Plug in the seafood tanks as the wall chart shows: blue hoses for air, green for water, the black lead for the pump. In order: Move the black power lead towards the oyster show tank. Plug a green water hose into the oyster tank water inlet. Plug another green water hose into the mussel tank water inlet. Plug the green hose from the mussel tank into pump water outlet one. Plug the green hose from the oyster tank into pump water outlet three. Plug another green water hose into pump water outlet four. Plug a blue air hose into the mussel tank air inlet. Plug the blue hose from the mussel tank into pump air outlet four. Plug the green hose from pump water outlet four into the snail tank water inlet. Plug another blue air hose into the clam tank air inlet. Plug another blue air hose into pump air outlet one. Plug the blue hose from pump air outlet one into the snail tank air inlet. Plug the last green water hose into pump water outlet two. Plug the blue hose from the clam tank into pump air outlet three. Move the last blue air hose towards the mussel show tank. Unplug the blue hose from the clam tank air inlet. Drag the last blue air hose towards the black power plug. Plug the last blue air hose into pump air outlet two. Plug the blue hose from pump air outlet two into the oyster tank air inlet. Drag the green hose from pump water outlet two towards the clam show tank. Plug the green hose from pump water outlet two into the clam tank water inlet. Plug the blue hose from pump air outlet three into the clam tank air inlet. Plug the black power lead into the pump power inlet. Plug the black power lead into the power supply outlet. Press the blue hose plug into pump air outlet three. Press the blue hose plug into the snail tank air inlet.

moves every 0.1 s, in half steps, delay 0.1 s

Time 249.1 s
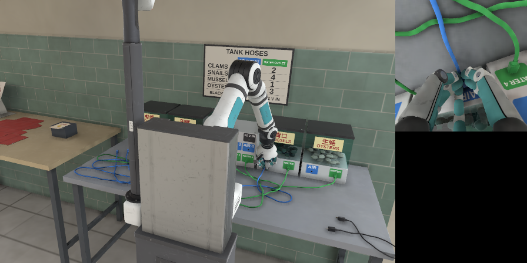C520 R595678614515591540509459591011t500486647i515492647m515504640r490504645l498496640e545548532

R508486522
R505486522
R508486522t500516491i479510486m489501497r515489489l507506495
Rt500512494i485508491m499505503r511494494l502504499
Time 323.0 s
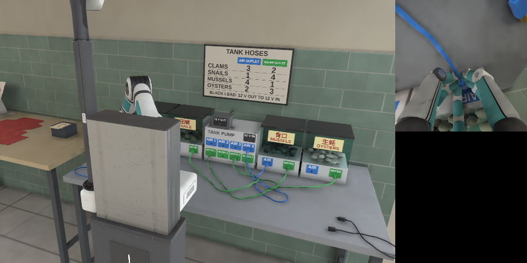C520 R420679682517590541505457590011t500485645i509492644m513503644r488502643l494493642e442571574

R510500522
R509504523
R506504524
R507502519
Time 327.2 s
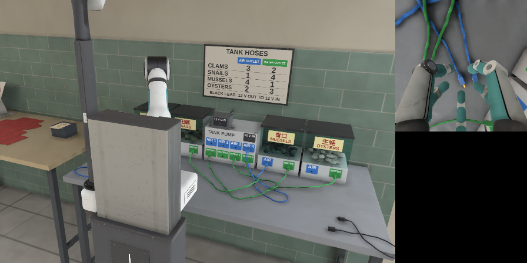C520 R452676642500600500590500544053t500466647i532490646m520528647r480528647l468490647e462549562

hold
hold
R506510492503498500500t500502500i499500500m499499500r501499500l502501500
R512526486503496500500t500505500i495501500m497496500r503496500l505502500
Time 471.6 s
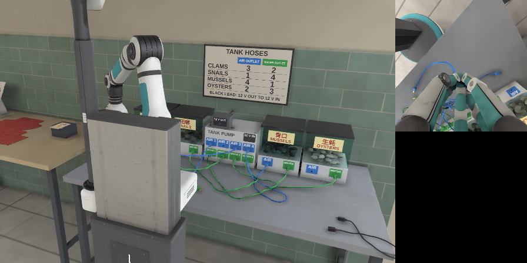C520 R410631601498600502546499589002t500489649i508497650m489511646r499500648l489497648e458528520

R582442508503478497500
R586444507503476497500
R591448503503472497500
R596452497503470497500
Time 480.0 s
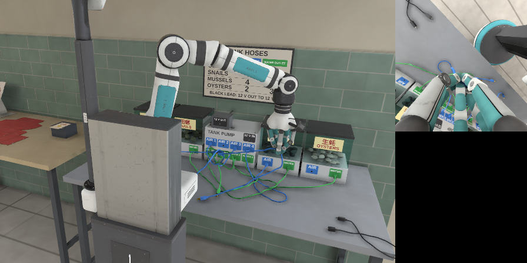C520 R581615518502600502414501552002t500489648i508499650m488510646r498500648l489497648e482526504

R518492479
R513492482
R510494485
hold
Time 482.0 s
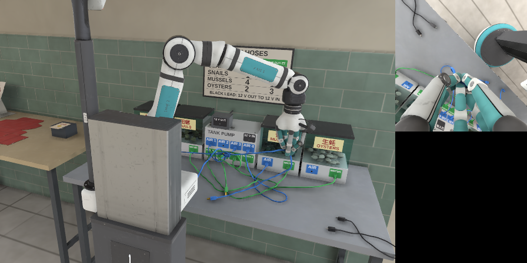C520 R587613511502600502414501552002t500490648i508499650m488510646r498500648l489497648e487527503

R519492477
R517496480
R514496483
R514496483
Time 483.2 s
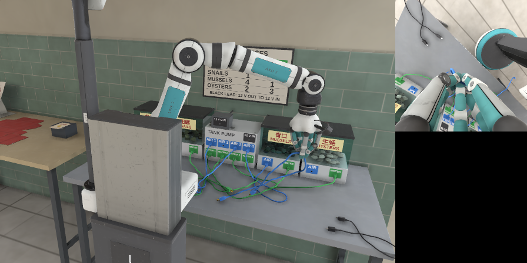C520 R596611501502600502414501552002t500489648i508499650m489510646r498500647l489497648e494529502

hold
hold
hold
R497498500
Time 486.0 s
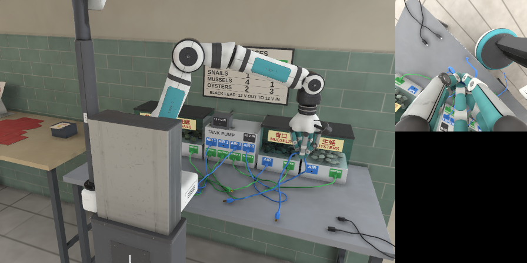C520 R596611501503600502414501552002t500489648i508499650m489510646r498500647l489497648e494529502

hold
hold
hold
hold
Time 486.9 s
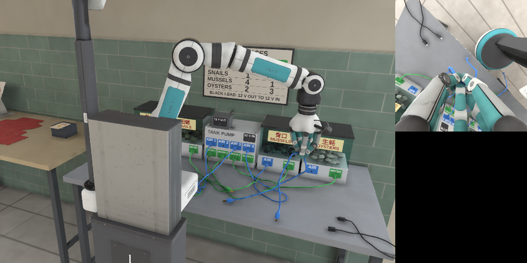C520 R596611501502600502414501552002t500489648i508499650m489510646r498500647l489497648e494529502

R534516528501530498500
R548522540503542497500
R560528550504552495500
R567532554505562494500
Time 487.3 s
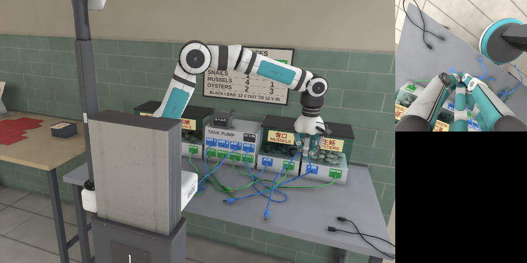C520 R603615507504600502428502569002t500489648i508499650m489510646r499500647l489497648e501531503

R570538556508566494500
R567544554508566494500
R565554547509566495500
R562564541509568495500m494466478
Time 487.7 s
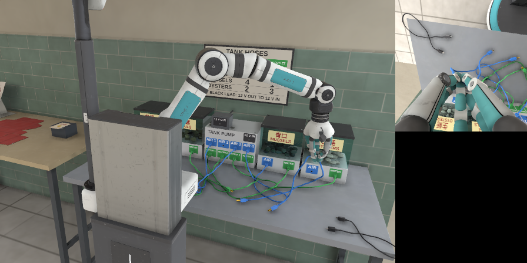C520 R618623519509600503468500595002t500489648i508499650m489510646r499500647l489497648e514537507

R561574536511570493500
R558580533512570495500
R557582532514570496500
R558582530515570494500
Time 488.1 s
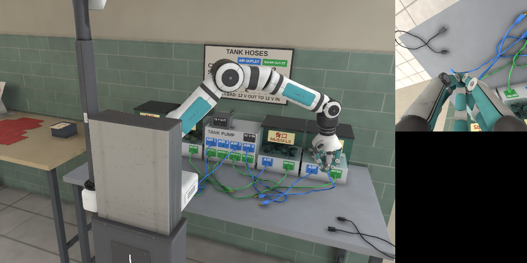C520 R633640527514599504519493598002t500489648i508499650m489510647r499500647l489497648e528547510

R557582529514570493500
R552582528515568494500
R546580526517564496500
R542578522517562496500
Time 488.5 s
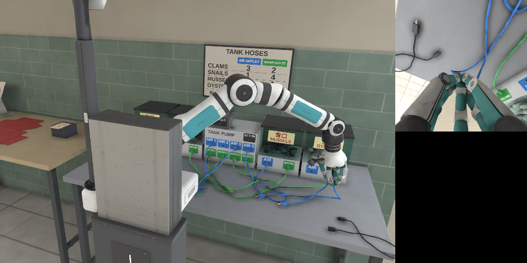C520 R646658534520598506565483574001t500489648i508498650m489510647r500500647l489497647e540560514

R537576521514558496500
R533574517514554496500
R524564512514546496500
R515550507513538497500
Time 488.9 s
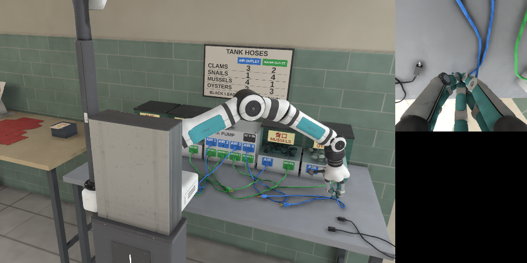C520 R655676539524597507590475536001t500489648i509498650m490510647r500500647l489497647e548574517

R506532505507526498500
R503520503504514498500i464510473m492468478r518476478l531509476
R500510500t500515489i477506483m498477486r510487488l520506485
Rt500493496i503498494m513497497r494508498l497498495
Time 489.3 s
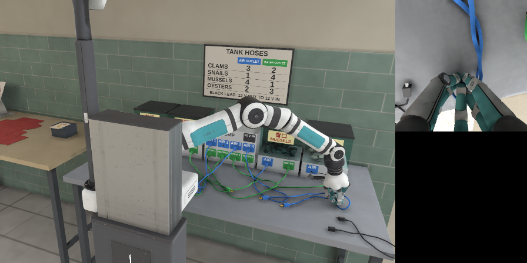C520 R657684541527596507595473515001t500489648i509498651m490510647r500500647l489497647e550580518

R497500497500500500500t500482498i522492497m525518501r481526499l481493499
Rt500477499i521492497m524519500r478531500l478492500
Rt500479500m515515499r479531502l478492502
Rt500491501i509497500m511505500r491513501l483494502
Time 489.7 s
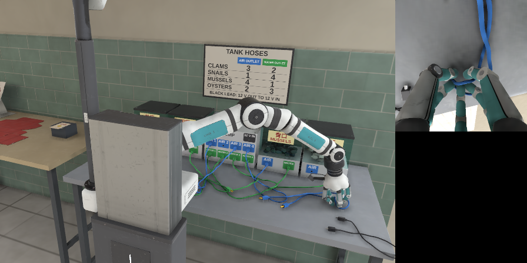C520 R657685540527596507595473515031t500473646i523493647m509522647r488516645l477493645e550580518

Rt500498501m507500500r498503501l493498501
Rt500501501l502501501
hold
Rl504501500
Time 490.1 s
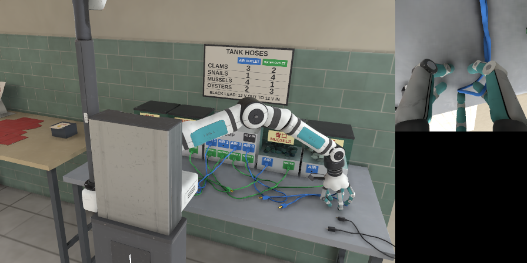C520 R657685540527596507595473515053t500465646i532490647m520528647r479529647l463488647e550580518

Rr500499500
hold
R498496499
R498486499
R496474499
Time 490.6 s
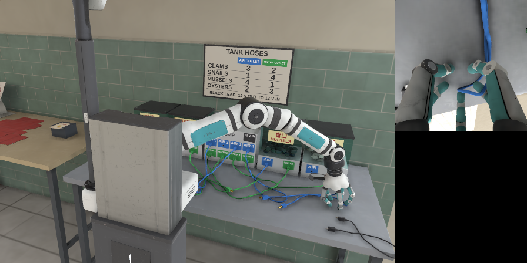C520 R657684540526596507595473515052t500466647i532490647m520528647r480528647l467489647e550580518

R488456498
R477444496
R460440492
R445442491
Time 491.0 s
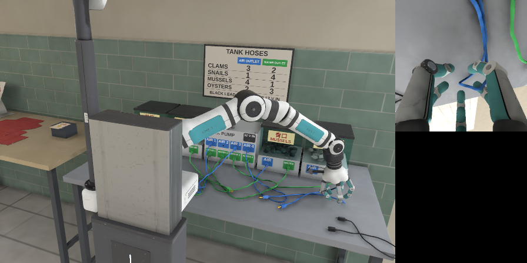C520 R654675540527596507595472515052t500466647i532490647m520528647r480527647l467489647e547573517

R450452492
R463466495
R480484496
R491492498
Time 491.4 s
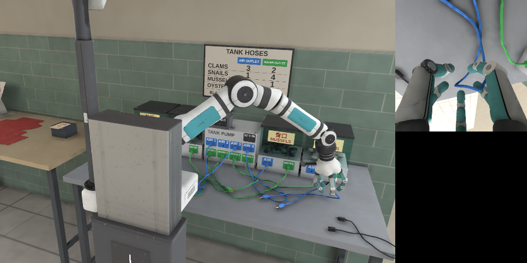C520 R645666539527596507595472515052t500466647i532490647m520528647r480527647l467489647e539560516

hold
hold
hold
hold
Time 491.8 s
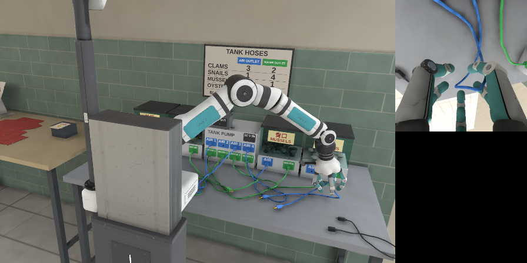C520 R644666538527596507595472515052t500466647i532490647m520528647r480527647l467489647e539559516

hold
R498496499
hold
hold
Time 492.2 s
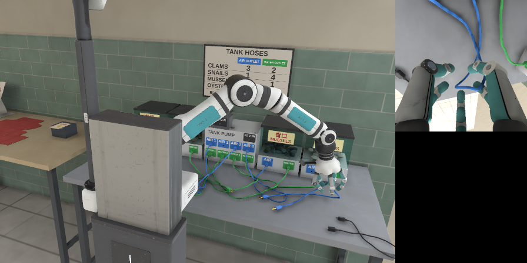C520 R644666539527596507595473515052t500466647i532490647m520528647r480527647l467489647e539559516

hold
R498504499t500497500i504499500m502503500r498503500l498499500
R499512502t500493500i507497500m504505500r496506500l494498500
R499520502t500491500i510497500m506508500r494508500l491497500
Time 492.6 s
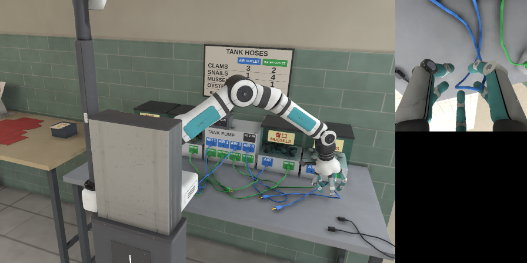C520 R645667538527596507595473515056t500464647i534489647m521529647r479529647l466489647e539559516

R500526503t500489500i511496500m506509500r494509500l490497500
R502528501t500489500i511496500m507509500r493509500l489497500
R502528504t500491500i509497500m506508500r494508500l491497500
R502522507
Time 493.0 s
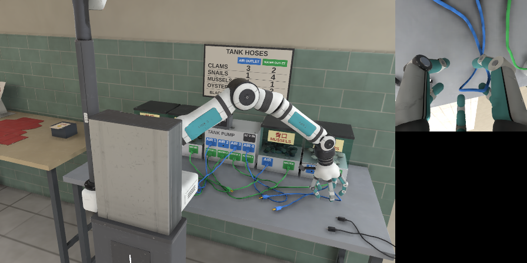C520 R645673539527596507595473515081t500451647i546485647m528539647r471539647l454485647e541562516

R507514511r498503500
R510504513
R513496519
R513494522
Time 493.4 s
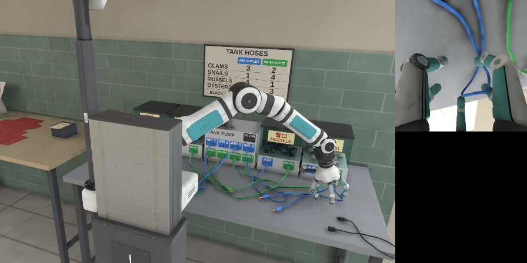C520 R647676542527596507595473515090t500447647i550484647m531543647r469543647l450484647e543566518

R513496519
R511494515
R507494511
R502486507
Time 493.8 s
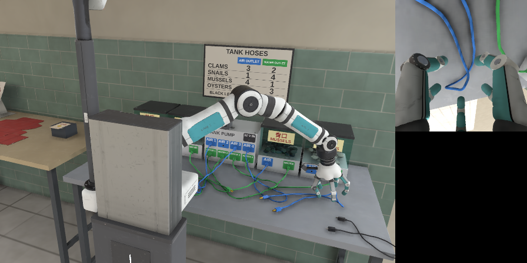C520 R650675546526596507595473515090t500447647i550484647m531543647r469543647l450484647e545569520

R499476502
R496462499
R488454498
R479448500
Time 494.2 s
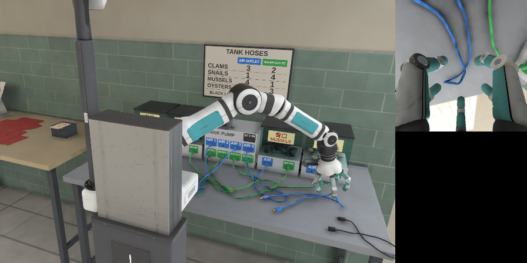C520 R650670547527596507595472515090t500447647i550484647m531543647r469543647l450484647e544568520

R471450504
R473460504
R480474502
R489486501
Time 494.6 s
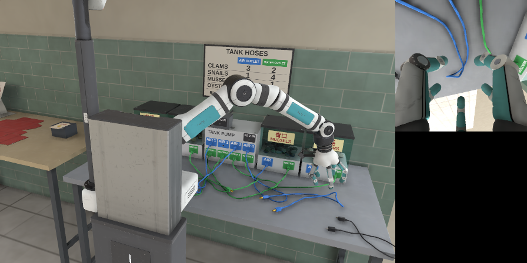C520 R645661548527596507595472515090t500447647i550484647m531543647r469543647l450484647e538560519

R494494500
hold
hold
R484500500504512501500t500504500i496501500m498497500r502497500l503501500
R471506504507528504500t500507500i493502500m496494500r504494500l507502500
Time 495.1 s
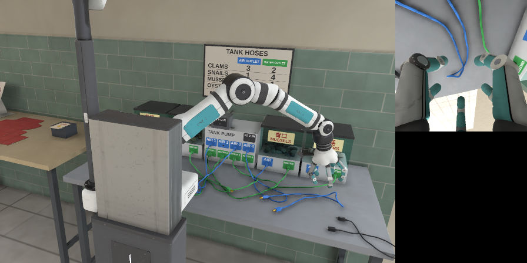C520 R645660548527596507595473515090t500447647i550484647m531543647r469543647l450484647e537559519

R451510509511546509500t500510500i490503500m494492500r506492500l510503500
R434518510513564513500t500511500i489504500m493491500r507491500l511504500
R423520511513576516500t500511500i489504500m493490500r507491500l511504500
R417522512514582517500t500503499i496502499m497496499r503497499l504502499
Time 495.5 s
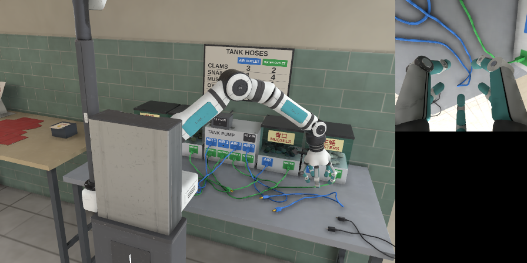C520 R635663550523597506596478480071t500457647i541487647m526536647r474535647l459486647e533555520

R417522512511584517500t500510496i486504495m491488495r508488495l514505495
R417522512511584517500t500503500i497501500m498498500r501498500l503501500
R416524513509584518500t500501500i498501500m499498500r501498500l502501500
R416522513506586515500t500507498i489504496m493490496r507491496l511503496
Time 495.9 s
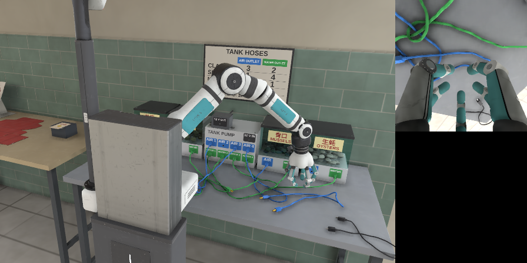C520 R617668552514599504567493426048t500467645i529490645m518526645r481526644l470491645e528550522

R416522513503586515500t500499501i501500501m501500501r500501501l499499501
R417520512503584515500t500506498i492502497m495493497r505493497l508502497
R420518511501582511500t500496502i507497503m504506503r496505503l493498503
R427514512501574508500r497504502
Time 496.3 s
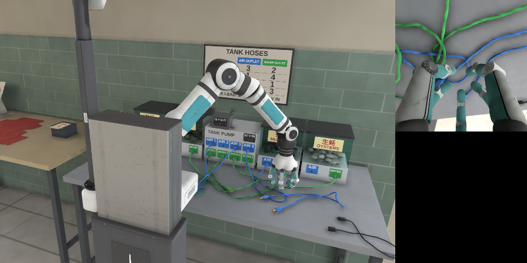C520 R599674556504600501509501400043t500469645i527492645m517523645r483524644l473491645e523546524

R444510508500556506500
R463506503500536503500i503499501
R483502501500518500500
R494500500
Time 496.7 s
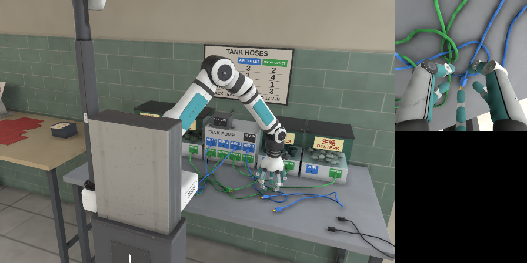C520 R586676558500600500466500406051t500466646i532489647m519527647r480527646l468490646e519544525

hold
hold
hold
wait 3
R490506487500498500500t500503500i498501500m499498500r502498500l503501500
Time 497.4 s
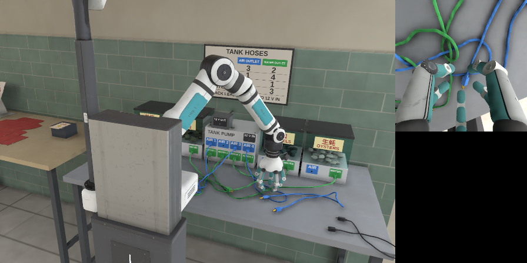C520 R586677558500600500464500407051t500466646i532489647m520527647r480527646l468490647e519544525

R481512476500496500500t500505499i493503498m496494498r504495498l507502498
R467520465500494500500t500501500i499501500m499499500r500499500l501500500
R462526458500492500500t500502499i496501499m498497499r502497499l504501499
R469530466500494500500t500500501i501499501m501501501r499501501l498500501
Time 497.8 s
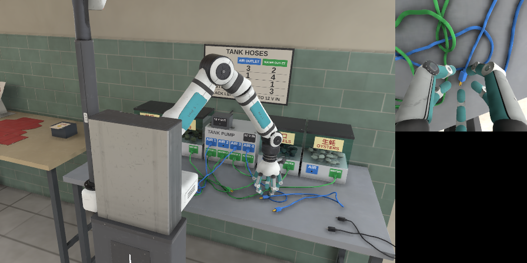C520 R581680552500600500467500405045t500469646i528491646m517524646r482525646l472491646e518543524

R480532478500496500500
R491528489
R498518496t500498500i503499500m501502500r499502500l498499500
R503506500m501502500r499502500l498499500
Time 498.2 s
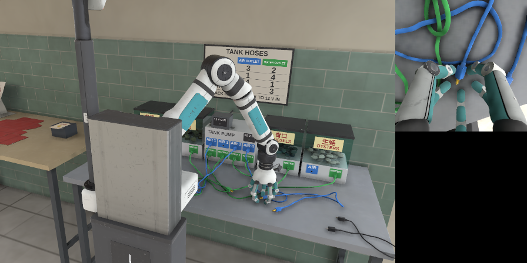C520 R577686548500600500470500405045t500469647i529491647m518524647r482525646l471491646e520543523

R506502500t500497500i503499500m502502500
R510502501l498499500
R516502503t500498500m502502500
R526502506m502502501r500501501l499499501
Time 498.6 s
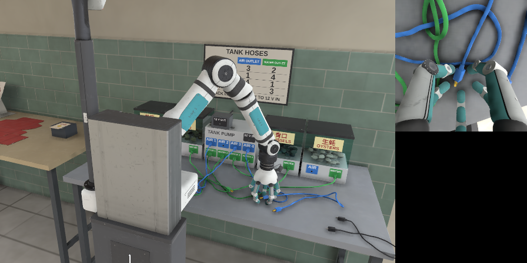C520 R579687549500600500470500405049t500468646i531490646m519526646r480527646l469490646e521544524

R534502510i502500501l499499501
R529502509
R520502507i501500500
R512502505l500499500
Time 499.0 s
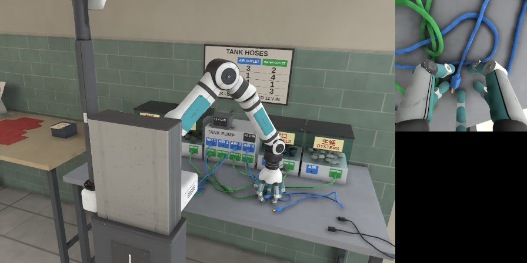C520 R585687550500600500470500405051t500467646i531490647m520528647r480528647l468490647e524547524

Rm501500500r501499500
Rl501499500
Ri499500500
Rt500500501m501499500
R503504500501498498500
R506502502501496498500r502498500
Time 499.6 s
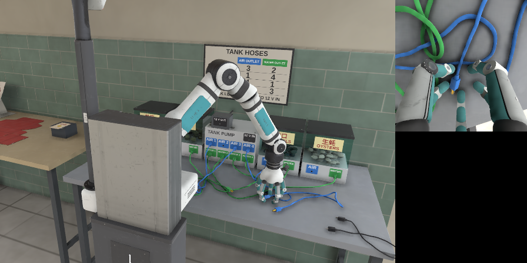C520 R586687551500600500470500405052t500467646i531490646m520527647r480528647l468489647e524547525

R507502504500496500500
R506504505m499500500
R505502504t500499500
Rt500501500m499499500r501498500l501500500
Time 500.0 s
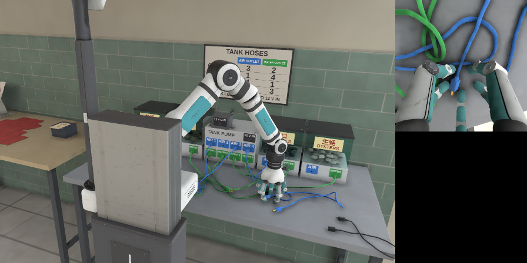C520 R587687551500600500472500404049t500468647i531490646m520527647r481526647l468489647e525548525

Rt500505500i496500500m497496500r503496500l504502500
Rt500508500i493502500m495494500r504493500l508503500
Rt500510500i490503500m494492500r506492500l510504500
Rt500511500i489503500m493491500r506491500l511504500
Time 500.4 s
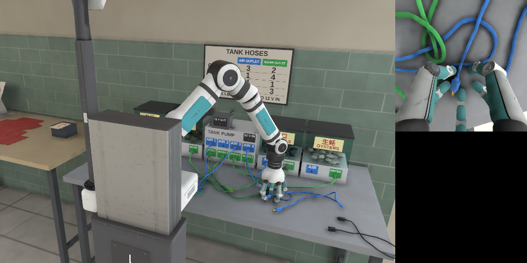C520 R587687552500600500472500404041t500473647i528491646m517524647r484523647l472491647e525548525

Rt500511500i489503500m493490500r500499500l503501500
Rt500505500i489503500m493490500r498502500l498500500
Rt500506497i492502496m496494496r506490496l510504496
Rt500512494i485504491m492489491r513481491l520507491
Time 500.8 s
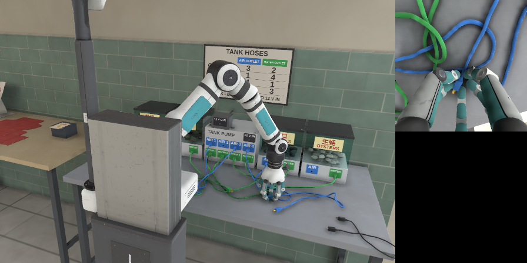C520 R587687552500600500472500404022t500484647i518495647m510514647r487520647l477492647e525548525

R497504497t500517490i479506485m489485486r517475485l527509485
Rm491488490l522509487
Ri481503488r508481488
hold
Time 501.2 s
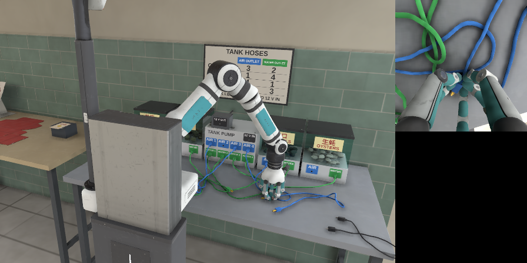C520 R587687552500600500472500404007t500489645i514499644m507506642r498514644l487491644e525548525

Rt500510494i484502490m492492494r505483490l515510490
Rt500509495i486501492m493494495r503485492l513509492
Rt500507496i488501493m494495496r502486493l511508493
Rt500508495i486501492r503485492l513509492
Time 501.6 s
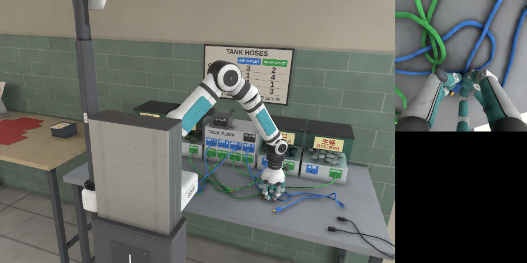C520 R587687552500600500472500404007t500488645i514499645m507506642r497514645l487491645e525548525

R498498499t500508496i487501493r503486493l512509493
R498490499t500509495i486501492m494494495r503485492l513509492
R497478500500496500500i485502491r504484491l514509491
R493460505500484500500t500510494i484502491m493493495
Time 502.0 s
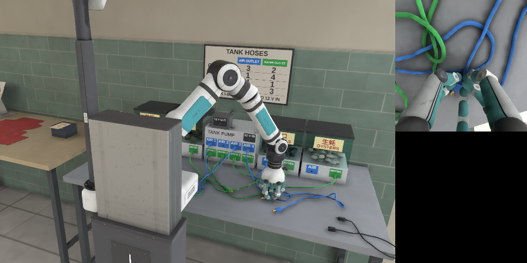C520 R587686552500600500473500404007t500488645i514499645m507506642r497514645l487491645e525548525

R488448511500468500500t500508495i486501493m494495496r503486493l512509492
R480440520500444500500
R473436527500424500500t500509495i485501492m494494495r504485492l513509492
R469436531500414500500
